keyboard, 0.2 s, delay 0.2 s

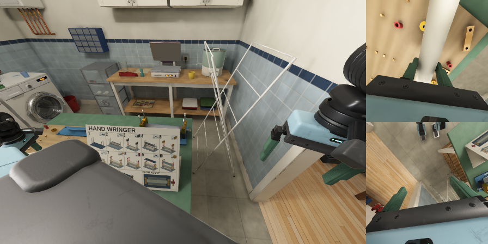R 248 248 145, 0 100 0, -89 0 46, 110. L -696 500 342, 0 100 0, 19 0 -98, 43. Base. Head 27 40. Camera 1441, 0 64 77, 100 0 0

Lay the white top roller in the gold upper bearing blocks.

L> d35 r12 w28 x12
